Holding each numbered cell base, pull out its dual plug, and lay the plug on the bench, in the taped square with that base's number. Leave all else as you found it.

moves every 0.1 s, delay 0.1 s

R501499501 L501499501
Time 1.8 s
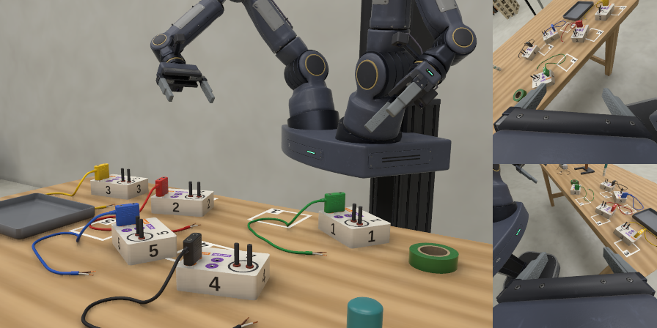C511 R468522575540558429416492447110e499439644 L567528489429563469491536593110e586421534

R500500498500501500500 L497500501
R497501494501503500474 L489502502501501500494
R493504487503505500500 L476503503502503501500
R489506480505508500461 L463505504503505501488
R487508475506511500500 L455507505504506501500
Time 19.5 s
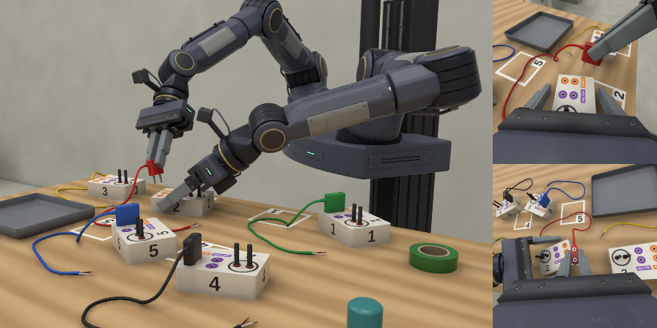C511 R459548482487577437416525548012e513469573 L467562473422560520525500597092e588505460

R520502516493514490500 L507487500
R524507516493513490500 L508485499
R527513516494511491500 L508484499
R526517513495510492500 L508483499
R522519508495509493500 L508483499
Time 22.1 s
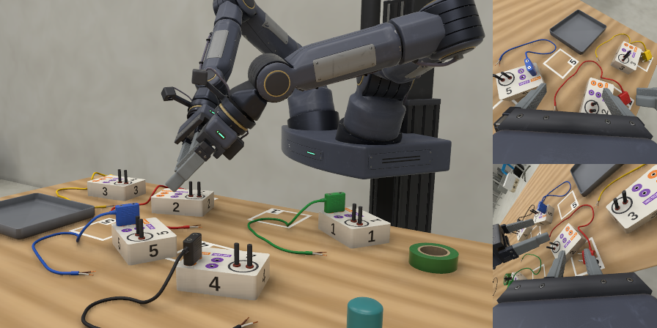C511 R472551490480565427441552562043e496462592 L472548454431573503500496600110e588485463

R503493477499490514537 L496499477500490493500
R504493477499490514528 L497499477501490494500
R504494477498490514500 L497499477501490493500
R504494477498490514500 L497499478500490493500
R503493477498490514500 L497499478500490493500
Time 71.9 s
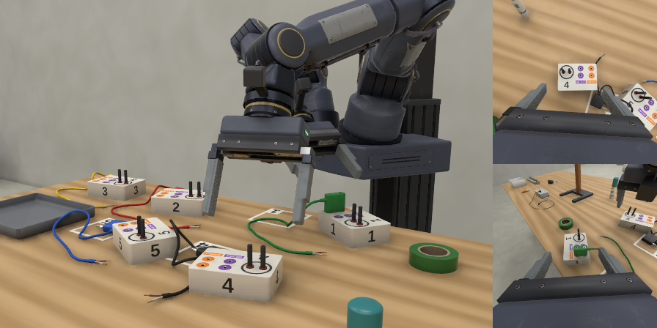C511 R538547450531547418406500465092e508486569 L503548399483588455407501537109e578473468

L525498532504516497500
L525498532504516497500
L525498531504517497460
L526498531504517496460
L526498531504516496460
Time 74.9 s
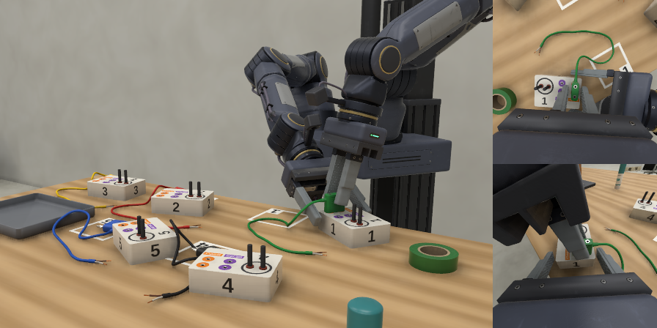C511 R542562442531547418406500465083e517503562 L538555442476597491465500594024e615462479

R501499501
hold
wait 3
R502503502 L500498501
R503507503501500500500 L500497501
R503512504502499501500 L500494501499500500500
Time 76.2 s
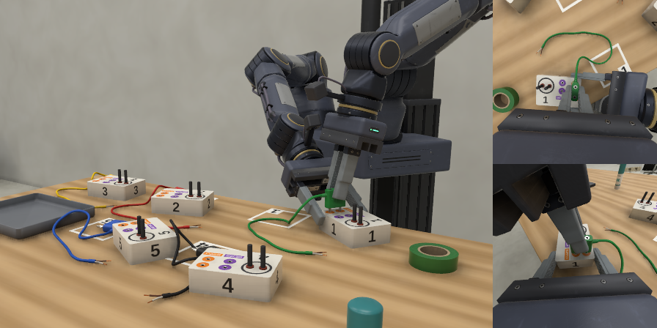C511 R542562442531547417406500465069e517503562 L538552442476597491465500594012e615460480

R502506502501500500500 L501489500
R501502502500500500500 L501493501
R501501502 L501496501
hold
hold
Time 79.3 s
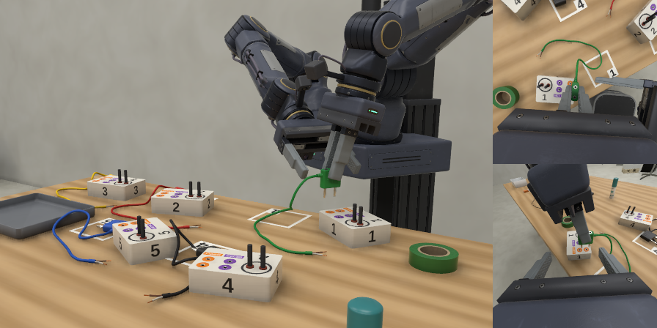C511 R539545457531547417406500465092e503482573 L535546444473596497463493593012e615459481

R504492529 L478513519516494508500
R504492528 L479514518515494507500
R504493529 L480515517513495507500
R504492529 L482516515512496506500
R504492528 L486515513510496505500
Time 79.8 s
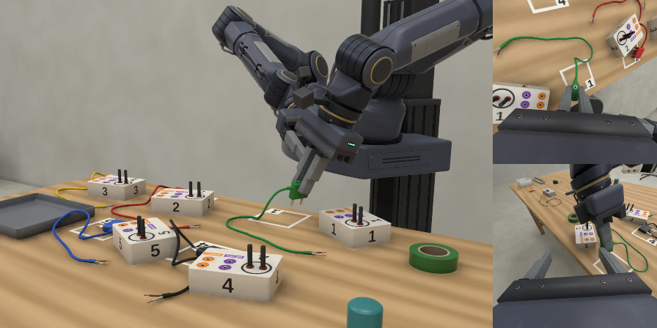C511 R541541472531547417406500465092e495476583 L524553453460590519457463582012e614473473

R504493528 L489512510508497504500
R504494524 L493507507505498503500
R502495517 L497502504502499502518
R502497510
L500499501500500500500
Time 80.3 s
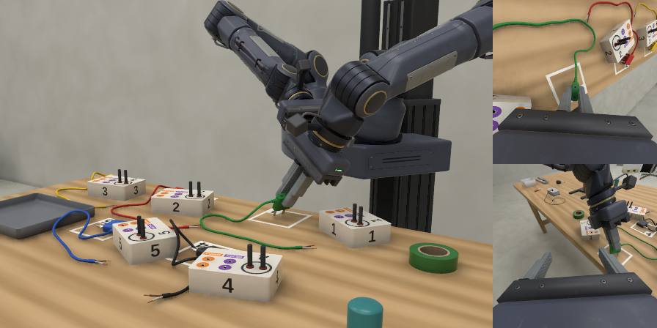C511 R542538485531547417406500465092e490472592 L518559458453584528456450575012e614482469

hold
hold
hold
L501499501
R501496505 L502500499
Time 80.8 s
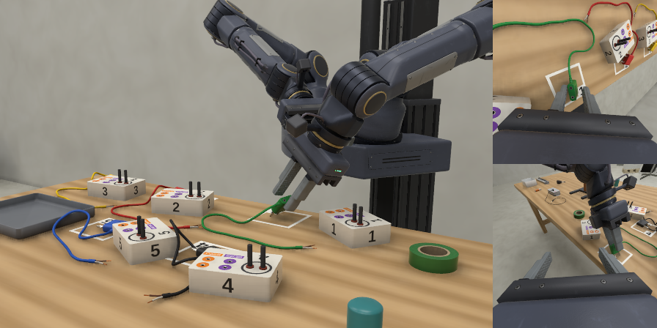C511 R543538485531547417406500465092e490471592 L518559458453584528456450575030e614482469

R502492509 L503501498
R504486516 L504501495
R506481522 L505498493
R507480525 L505488494
R507480525 L505478496500500500508
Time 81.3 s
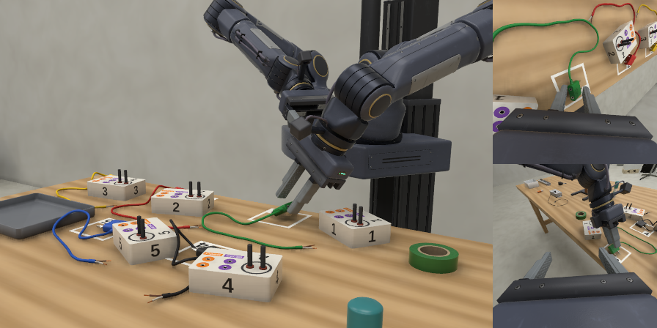C511 R544533491531547417406500465092e489466597 L520559455453584528456450575030e614483469

R505483520 L506471502
R504489513 L506468509500500500528
R503494507 L507468516
L508469520500500500530e512482514
L508469523e514483515
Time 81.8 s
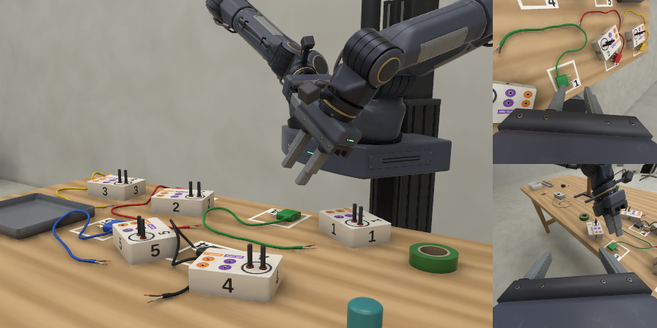C511 R546526500531547417406500465092e490458604 L523545457453584528456450575042e618473474

L507471522e513489513
L506477517e512496509
L504484512e509499505
L502491507
L501497503
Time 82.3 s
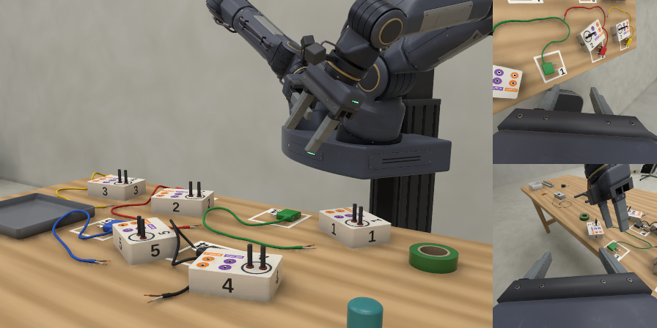C511 R547525500531547418406500465092e491458604 L526532467453584528456450575060e624468480

hold
hold
hold
hold
hold
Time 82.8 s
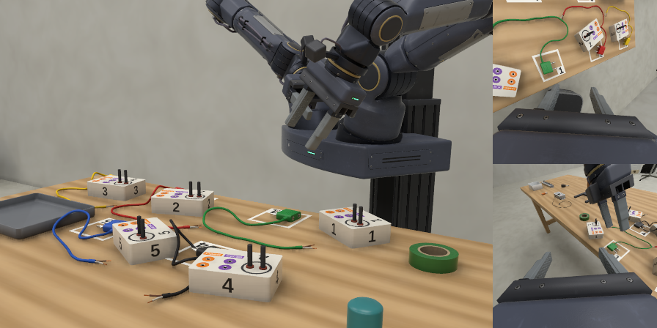C511 R546526500531547417406500465092e490458604 L526532467453584528456450575060e625468480

hold
hold
hold
hold
hold
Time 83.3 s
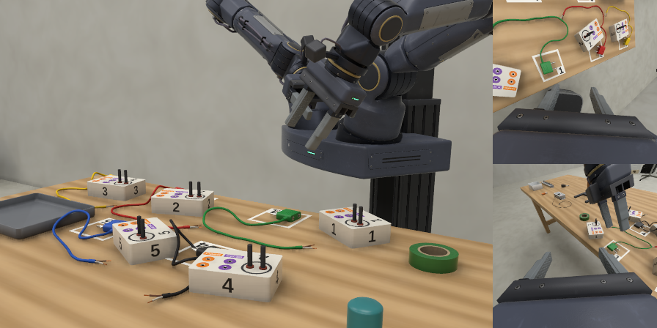C511 R546526500531547417406500465092e490458604 L526532467453584528456450575060e625468480

done
